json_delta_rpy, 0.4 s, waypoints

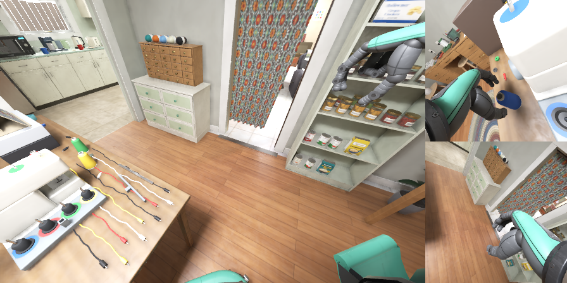R 314 -398 544, 14 0 -99, 99 0 14, 44, tips 16 17 125, 24 76 125, 6 76 125, -10 40 66, -21 39 59. L 387 710 122, 0 -1 -100, -54 -84 0, 64, tips 15 -7 124, 24 -86 125, 7 -86 125, -10 -40 66, -22 -39 59. Base. Head -15 38. Camera 103 -23 658, 73 -21 -65, -27 -96 1

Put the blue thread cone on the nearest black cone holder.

{"right": {"grip": 0.46, "thumb": {"thumb_x": 0.0, "thumb_y": -0.2, "thumb_z": 0.0}, "index": {"index_x": 0.0, "index_y": 0.1, "index_z": 0.0}, "middle": {"middle_x": 0.0, "middle_y": -0.4, "middle_z": 0.0}, "ring": {"ring_x": -0.1, "ring_y": 0.1, "ring_z": -0.7}, "little": {"little_x": 0.5, "little_y": -0.2, "little_z": -0.1}}, "left": {"position": {"x": 0.1, "y": 0.0, "z": -29.9}, "rotation": {"roll": 0.0, "pitch": -0.1, "yaw": 0.1}, "grip": 0.57, "thumb": {"thumb_x": 0.0, "thumb_y": -5.3, "thumb_z": 0.0}, "index": {"index_x": -0.4, "index_y": 3.4, "index_z": 0.0}, "middle": {"middle_x": 0.0, "middle_y": 2.5, "middle_z": 0.0}, "ring": {"ring_x": 0.0, "ring_y": 0.1, "ring_z": -0.5}, "little": {"little_x": 0.3, "little_y": 0.0, "little_z": -0.3}}}
